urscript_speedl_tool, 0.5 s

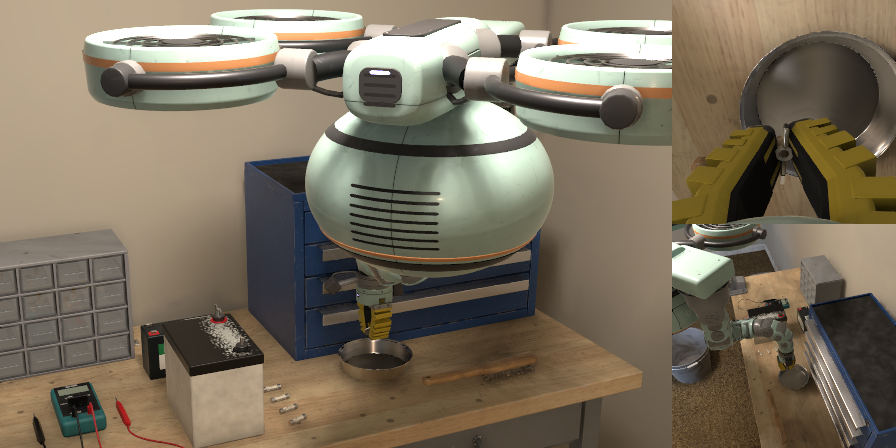R 76 747 1693, 2 100 -1, -41 2 91, 5. Camera 1754, 0 30 95, 100 0 0

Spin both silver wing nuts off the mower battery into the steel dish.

speedl(in_tool([-0.068, 0.011, 0.059, -0.01, 0.00, 0.01]), a=5)
rq_move(255)
